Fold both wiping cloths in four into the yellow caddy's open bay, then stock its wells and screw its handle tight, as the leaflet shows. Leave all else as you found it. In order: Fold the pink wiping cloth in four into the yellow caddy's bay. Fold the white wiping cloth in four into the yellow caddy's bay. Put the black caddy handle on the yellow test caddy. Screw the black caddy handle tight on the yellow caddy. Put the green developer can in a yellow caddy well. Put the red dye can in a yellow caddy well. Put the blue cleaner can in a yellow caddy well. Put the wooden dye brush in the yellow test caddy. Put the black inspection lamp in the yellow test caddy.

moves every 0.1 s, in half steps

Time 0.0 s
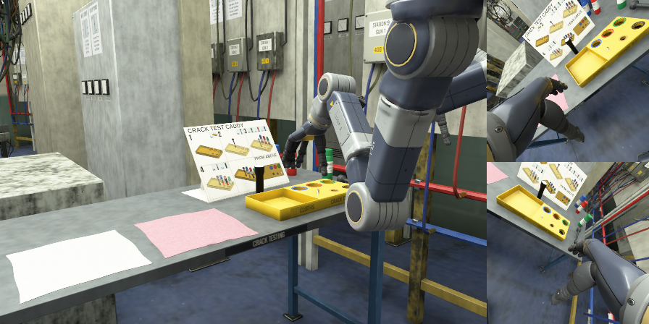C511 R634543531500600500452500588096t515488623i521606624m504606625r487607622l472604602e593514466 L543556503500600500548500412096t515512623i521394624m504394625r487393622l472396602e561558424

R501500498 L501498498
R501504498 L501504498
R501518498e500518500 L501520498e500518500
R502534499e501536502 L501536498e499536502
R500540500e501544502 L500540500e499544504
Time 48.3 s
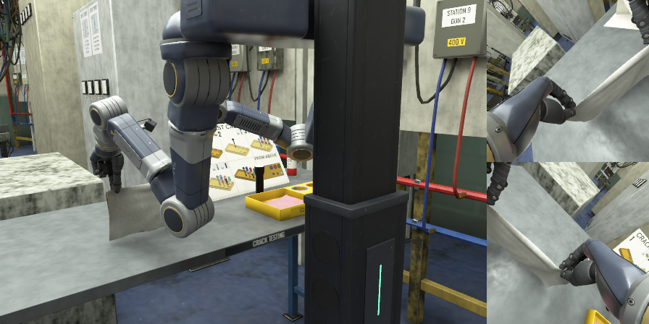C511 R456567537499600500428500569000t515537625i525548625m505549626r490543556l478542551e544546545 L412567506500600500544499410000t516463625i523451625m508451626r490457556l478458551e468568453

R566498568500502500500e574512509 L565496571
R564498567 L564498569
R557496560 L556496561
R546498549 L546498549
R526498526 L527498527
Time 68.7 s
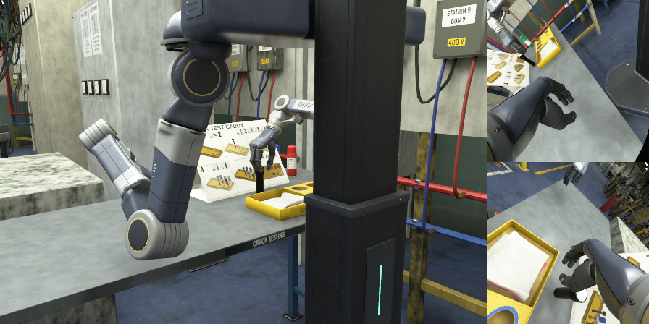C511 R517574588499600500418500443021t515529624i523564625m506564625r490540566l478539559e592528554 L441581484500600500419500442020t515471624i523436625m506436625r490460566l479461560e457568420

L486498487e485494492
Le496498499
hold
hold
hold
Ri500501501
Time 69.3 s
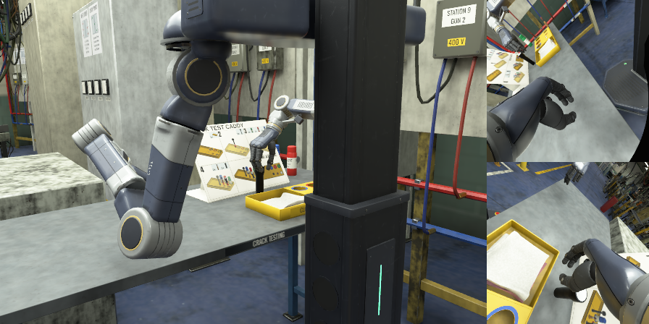C511 R517574588500600500418500443021t515529624i523564625m506564625r490540566l478539559e592528554 L439580482500600499418500442020t515471624i523436625m506436625r490460566l479461560e455567419

Rt500493502i500510503m499494496
Rt499479503i497524503m499482481
Rt500467500i496533499m499482465
Rt501468497i493529496m498489461
Rt501479496m500496475
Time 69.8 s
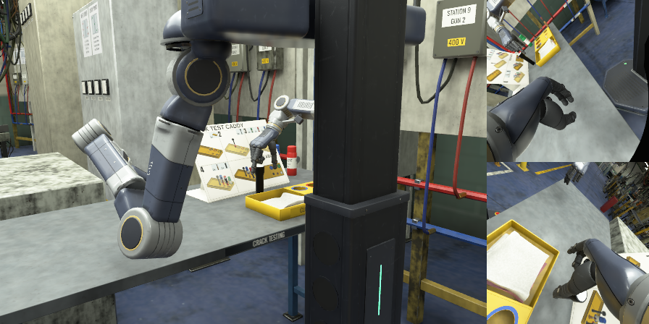C511 R517573588499600500418500443065t515493625i518602625m505544583r490540566l478539559e592528554 L439580482500600499418500442020t515471624i523436625m506436625r490460566l479461560e455567419

Ri496507498m501499487
Rm501499494
Ri499500500m501500496
B500499500
B500494500
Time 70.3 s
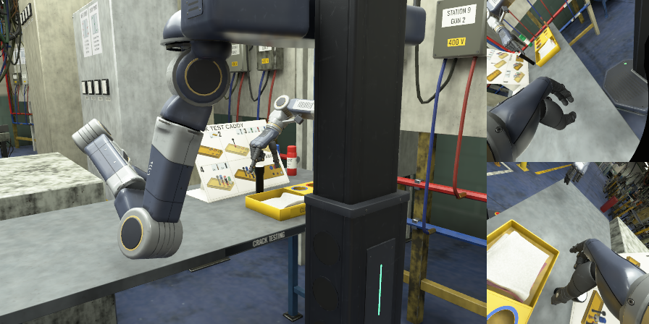C511 R517573588500600500418500443072t515488623i515605624m506543574r490540566l478539559e592528554 L439580482500600499418500442020t515471624i523436625m506436625r490460566l479461560e455567419

B500485500
B500475500
B500467500
B500460500
B500453500
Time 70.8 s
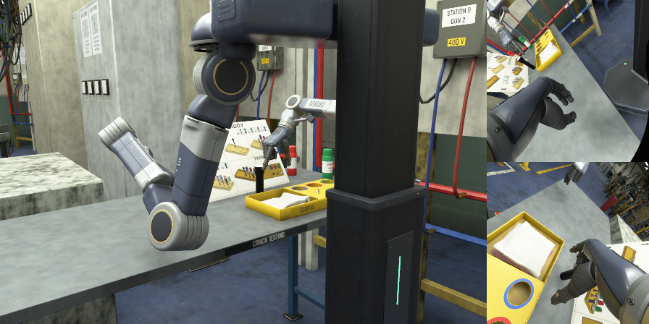C511 R531573598500600500418500443072t515488623i515606624m506543574r490540566l478539559e604528563 L453580492500600500418500442020t515471624i523436625m506436625r490460566l479461560e467567427

B499447501
B499442501
B500439500
B500436500
B500435500
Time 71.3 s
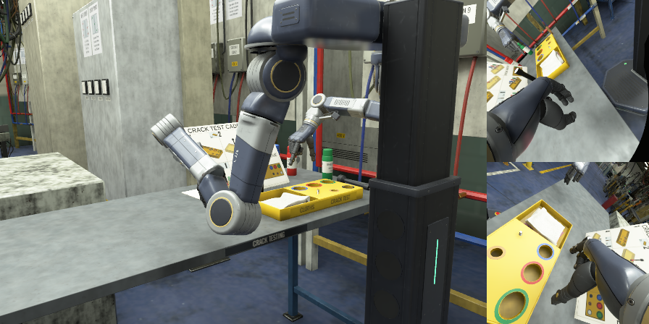C511 R558573616500600500418500443072t515488623i515606624m506543574r490540566l478539559e630528581 L480580510500600500419500442020t515471624i523436625m506436625r490460566l479461560e493567445

B500434501
B500435500
B499438500
B499442500
B500446501
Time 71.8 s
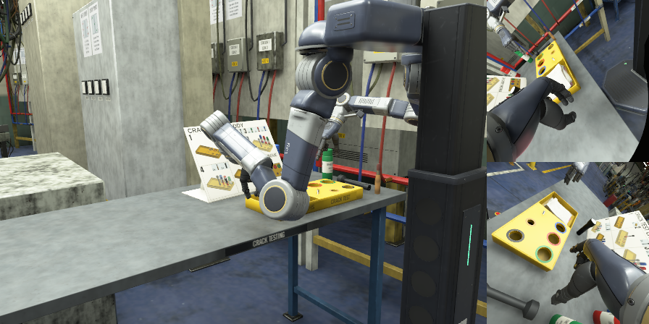C511 R586574636499600500418499442072t515488623i515606624m506543574r490540566l478539559e658528600 L508580530500600499419499442020t515471624i523436625m506436625r490460566l479461560e522567465

B500452501
B500459500
B500466500
B500474500
B499483500
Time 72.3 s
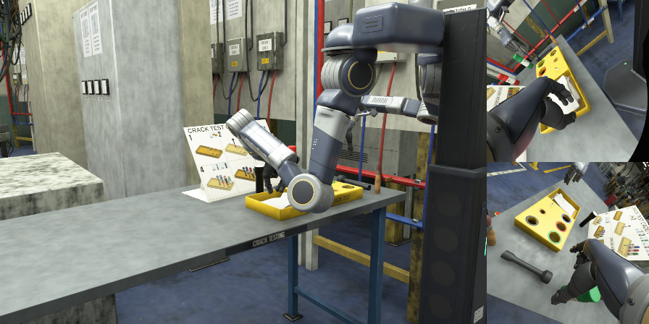C511 R600574647499600500418499442072t515488623i515606624m506543574r490540566l478539559e675528613 L523580540500600499419499442020t515471624i523436625m506436625r490460566l479461560e539567477

B499492500
hold
hold
hold
hold
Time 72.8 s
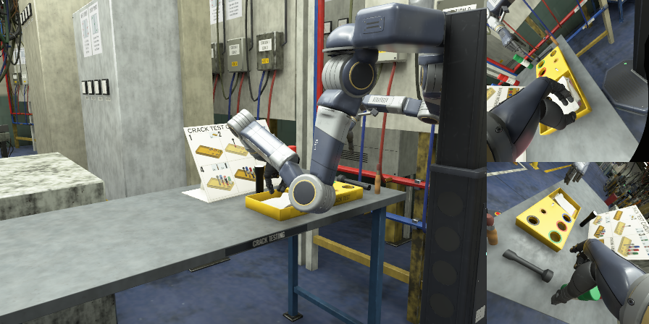C511 R601573647500600500418500442072t515488623i515606624m506543574r490540566l478539559e677528614 L524581541500600500419500442020t515471624i523436625m506436625r490460566l479461560e541567478

hold
hold
hold
hold
hold
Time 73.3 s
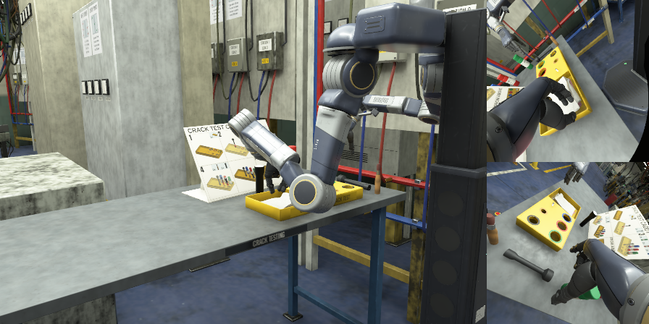C511 R602573647499600500418500442072t515488623i515606624m506543574r490540566l478539559e677528614 L524580541500600499419500442020t515471624i523436625m506436625r490460566l479461560e541567478

hold
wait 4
R501504498t500502501i500499500 L499502498
R501528496t500515502i500491502 L497518497e500498492
R500556492t500517501i500489501 L493530496500502500500e502498485
R500566492i500485501 L494522495e499498490
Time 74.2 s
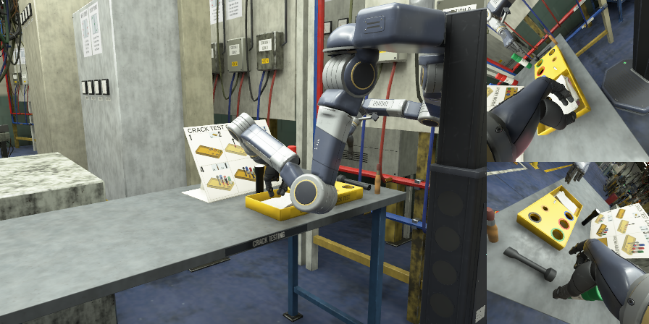C511 R602580647499600500418499442055t515501625i515597625m506543574r490540566l478539559e677531613 L523584541500600499418500442020t515471624i523436625m506436625r490460566l479461560e541567476

R500562494t500509500i500488500
R499536496t500507500i500490500
R501512496500502500500t500508500i500497500 L501500498
Rt500503500i500498500
Rt500503500i500496500
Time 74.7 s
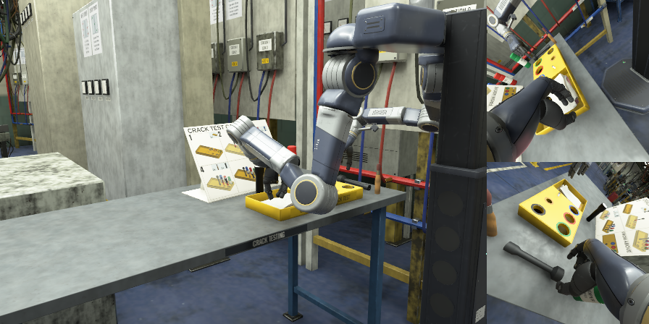C511 R602589646500600500418499443037t515512624i515584625m506543574r490540566l478539559e676535611 L523585541500600499418500443020t515471624i523436625m506436625r490460566l479461560e541567476

Rt500507499i500490499m500500497r500501498l501500498
Rt500502500i500497500m500501500r500501500l501500500
Rt500497500i500503500m500500501r500500501l500500501
hold
hold
